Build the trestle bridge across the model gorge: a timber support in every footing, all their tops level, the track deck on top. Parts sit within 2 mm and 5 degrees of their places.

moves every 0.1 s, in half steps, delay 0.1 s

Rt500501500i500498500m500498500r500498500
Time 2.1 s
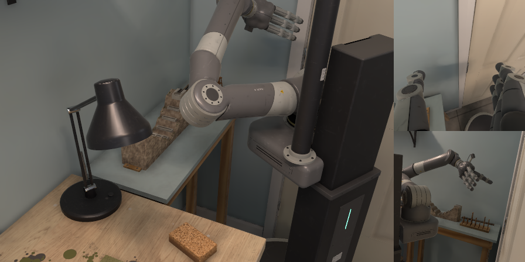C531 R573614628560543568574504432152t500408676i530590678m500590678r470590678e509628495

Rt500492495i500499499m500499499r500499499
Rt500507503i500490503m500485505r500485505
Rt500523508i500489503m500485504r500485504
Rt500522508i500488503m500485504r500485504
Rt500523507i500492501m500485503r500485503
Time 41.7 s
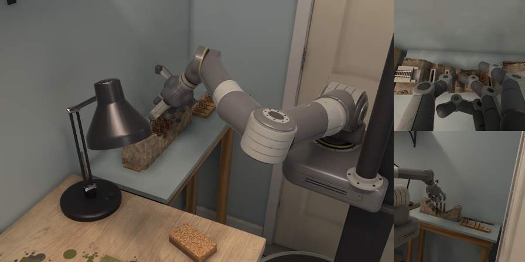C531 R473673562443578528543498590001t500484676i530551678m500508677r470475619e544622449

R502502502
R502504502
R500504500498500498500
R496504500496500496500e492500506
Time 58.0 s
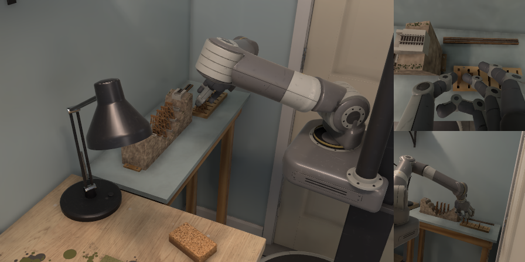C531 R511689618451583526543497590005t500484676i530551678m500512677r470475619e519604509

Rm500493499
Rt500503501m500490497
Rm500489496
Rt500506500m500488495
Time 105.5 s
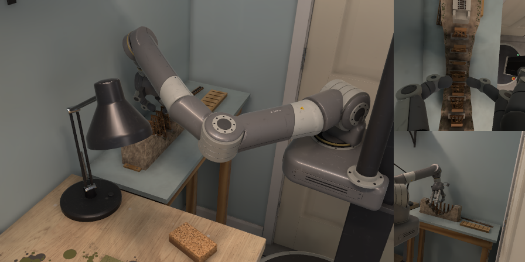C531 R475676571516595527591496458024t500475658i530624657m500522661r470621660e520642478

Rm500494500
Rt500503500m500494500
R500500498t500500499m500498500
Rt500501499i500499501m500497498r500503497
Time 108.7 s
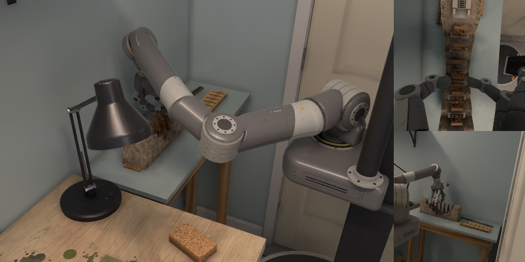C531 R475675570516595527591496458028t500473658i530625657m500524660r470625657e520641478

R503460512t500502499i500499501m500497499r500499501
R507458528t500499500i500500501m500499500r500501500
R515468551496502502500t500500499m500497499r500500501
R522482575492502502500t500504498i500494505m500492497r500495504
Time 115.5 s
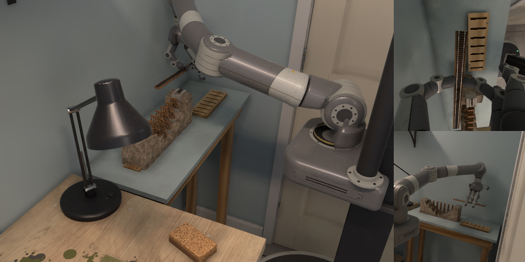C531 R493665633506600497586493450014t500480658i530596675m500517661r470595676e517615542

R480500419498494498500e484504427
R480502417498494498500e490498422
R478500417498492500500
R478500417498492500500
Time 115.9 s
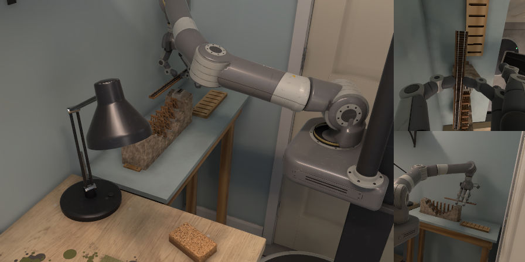C531 R488665615506600497589493455014t500480658i530596675m500517661r470595676e514615525

R478500419500494498500
R478500419500494498500
R480500419
R482502425498498500500
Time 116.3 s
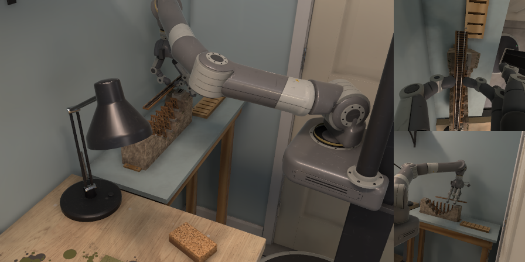C531 R483665596507600497591493458014t500480658i530596675m500517661r470595676e515615508

R483504435e505510450
R485508447
R490516458
R495520474
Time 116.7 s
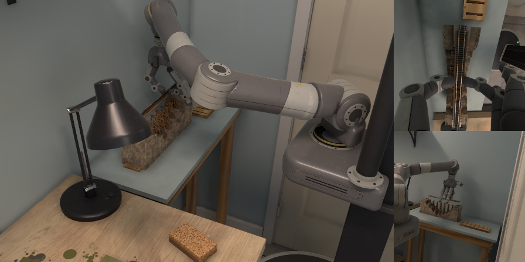C531 R480667584507600497591493459014t500480658i530596675m500517661r470595676e516618498

R497516490
R498512498
R500508500
hold
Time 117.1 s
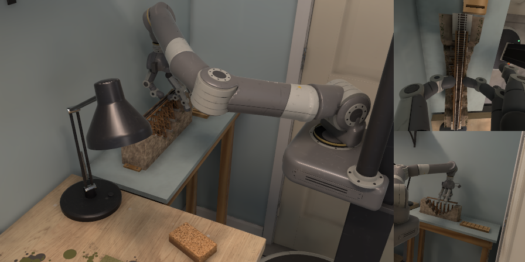C531 R479670583507600497591493459014t500480658i530596675m500517661r470595676e516620497

R500502500
hold
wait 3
R502500500
R502502500
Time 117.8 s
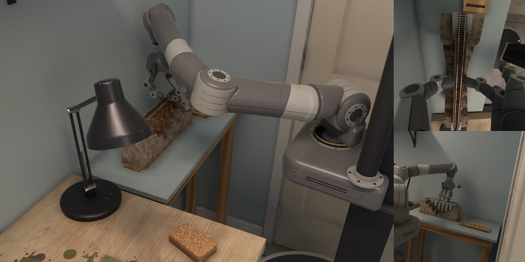C531 R479670583507600497591492459014t500480658i530596675m500517661r470595676e516620497

R502504500
R502506500
R500508500
R500508500
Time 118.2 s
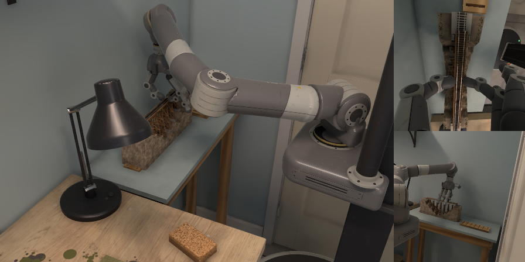C531 R480672583507600497591493459014t500480658i530596675m500517661r470595676e515621496

R500504500
R498502496
R498500494
R498500494
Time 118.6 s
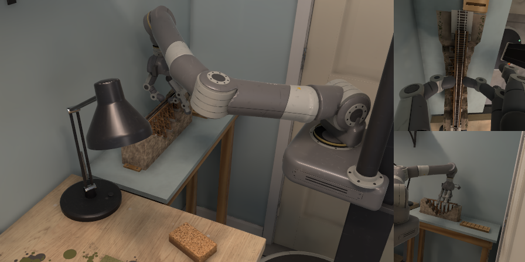C531 R480673582507600497591493459014t500480658i530596675m500517661r470595676e515622496

R498502496
R500504500
R500506500
R500508500
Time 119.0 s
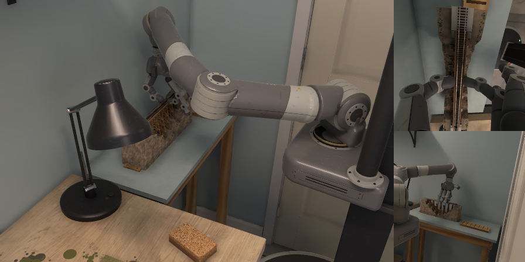C531 R479673581507600497591493459014t500480658i530596675m500517661r470595676e515622496

R500508500
hold
hold
hold
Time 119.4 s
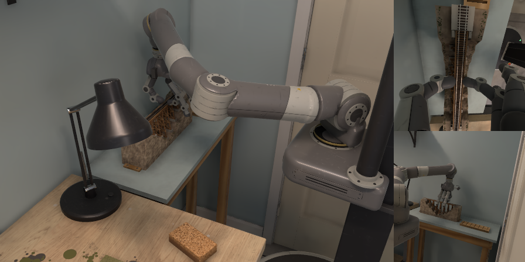C531 R479674581507600497591493459014t500480658i530596675m500517661r470595676e515623496

Rt500505497m500492496
Rt500499500m500499500
Rt500498500m500501500
Rt500497500m500503500
Rt500496500m500505500
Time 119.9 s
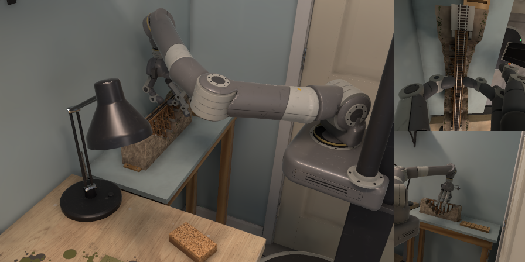C531 R479674581507600497591493459016t500478658i530596675m500518661r470595676e515623496

Rt500492500i500508496m500509500r500508496
Rt500494500i500516491r500519490
Ri500517490r500520488
Ri500516490r500516489
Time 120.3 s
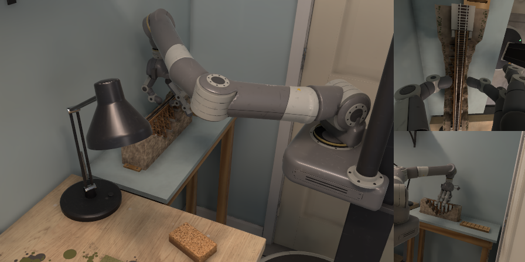C531 R479675581507600497591492459031t500472658i530609668m500526661r470613667e515623495

Ri500512491r500506495
Ri500510492r500506495
hold
Ri500504497
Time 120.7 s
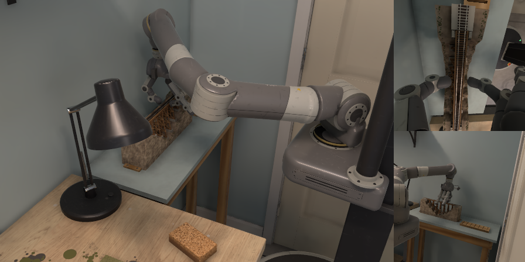C531 R479675581507600497591492459032t500471658i530622659m500527661r470615665e515623495

Ri500502498r500506495
R500494500r500505496
R500486500r500505496
R502476500r500505496
R504464502r500505496
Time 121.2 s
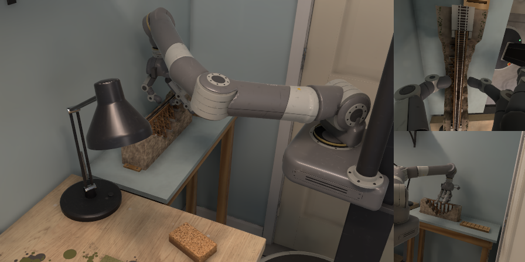C531 R479672581507600497591493459032t500471658i530624657m500527661r470619662e516621496

R510454503502500506500r500505495
R520448505507500516500
R530450506511500523500r500504496e512492465
R534458508513500527500r500503497
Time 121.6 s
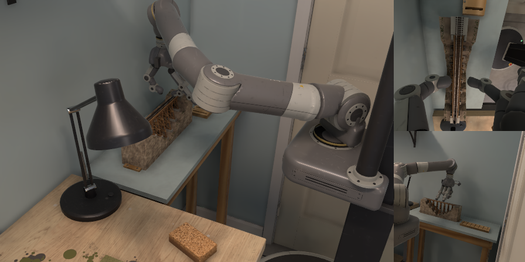C531 R482662582498600500591502459032t500471658i530624657m500527661r470620661e518616491

R537466512514500529500r500503497
R539470512514500529500
R539472512513500527500r500503497
R537474512511500525500r500503497
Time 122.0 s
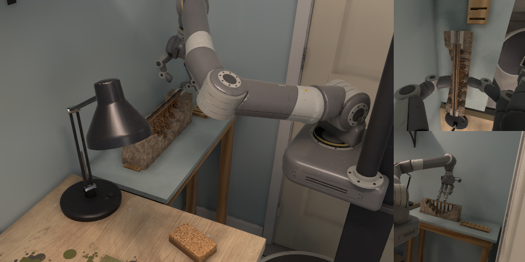C531 R490654585476596511588526461032t500471658i530624657m500527661r470619662e521617483

R533478512509500520500r500503497
R524482509505500512500r500503497
R514488503502500506500r500503497
R504496502
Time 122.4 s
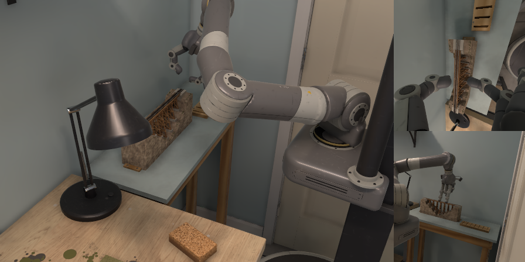C531 R496650587463592516584540463032t500471658i530624657m500527661r470617664e522615481

Rr500505496
Rr500506495
Rr500505496
Rr500505496
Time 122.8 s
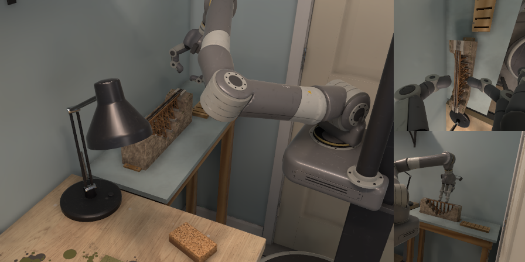C531 R496650587463591517583540463032t500471658i530624657m500527661r470619662e522615481

Rr500505496
Rr500505496
hold
hold
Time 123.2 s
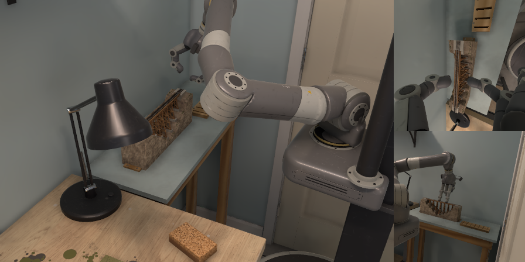C531 R496650587463591517584540463032t500471658i530624657m500527661r470624658e522615481

hold
Rr500502498
hold
hold
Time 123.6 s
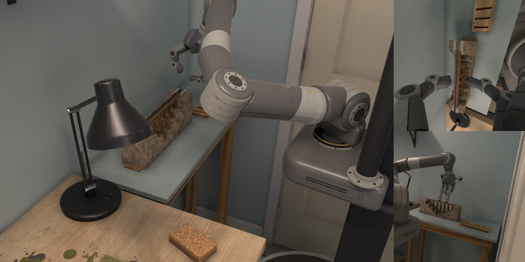C531 R496650587463591517584540463032t500471658i530624657m500527661r470623659e522615481

Rr500503497
hold
hold
hold
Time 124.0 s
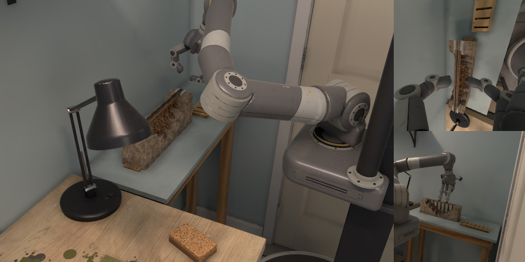C531 R496650587463591517584540463032t500471658i530624657m500527661r470623659e522615481

done
